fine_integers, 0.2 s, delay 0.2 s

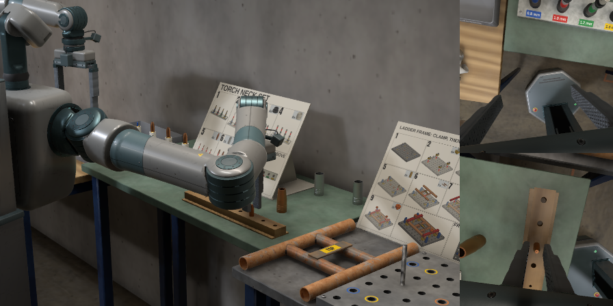R 345 -535 54, 0 0 -100, -96 28 0, 26. L 384 119 241, 0 0 -100, 0 -100 0, 128. Base. Camera -1234 -1517 757, 80 53 -29, 55 -83 -1
34515,-53525,5422,18809,-25126,4,2607,38359,11888,24131,-31400,-28,33,12800,0,0,0

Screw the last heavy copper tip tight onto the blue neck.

34440,-53524,4019,18840,-25129,25,2607,38362,11892,24128,-31401,-27,34,12800,2,3,-1
